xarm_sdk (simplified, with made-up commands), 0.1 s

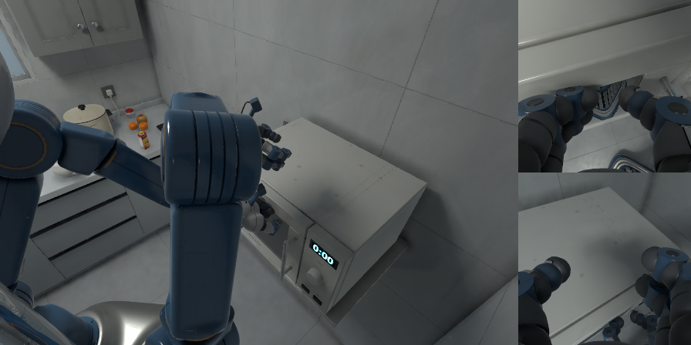R 414 -285 1490, 18 -88 -44, -98 -20 0, 59, tips 0 -42 116, 15 40 118, -15 41 118. L 358 -282 1306, 41 -72 -57, -87 -49 0, 20, tips 0 24 116, 6 -15 112, -16 -22 117. Camera -121 -284 1866, 76 5 -65, 8 -100 1
right.set_servo_cartesian([413.6, -285.0, 1490.0, -180.0, -63.9, -78.2])
right.set_gripper_position(440)
right.move_thumb(0.0, -41.5, 115.8)
right.move_index(15.0, 40.2, 117.7)
right.move_middle(-15.2, 40.6, 117.7)
left.set_servo_cartesian([357.5, -281.9, 1305.7, -179.8, -55.6, -60.5])
left.set_gripper_position(147)
left.move_thumb(0.0, 23.9, 115.9)
left.move_index(5.7, -14.9, 112.4)
left.move_middle(-15.5, -22.1, 117.3)

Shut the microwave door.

right.set_servo_cartesian([416.5, -288.2, 1488.5, -180.2, -63.8, -78.0])
right.set_gripper_position(443)
right.move_thumb(0.0, -41.7, 115.8)
right.move_index(15.0, 40.1, 117.6)
right.move_middle(-15.2, 40.7, 117.7)
left.set_servo_cartesian([364.1, -289.7, 1304.8, -179.8, -55.5, -61.1])
left.set_gripper_position(215)
left.move_thumb(0.0, 23.6, 115.6)
left.move_index(21.8, -33.0, 120.6)
left.move_middle(-15.2, -22.4, 117.4)
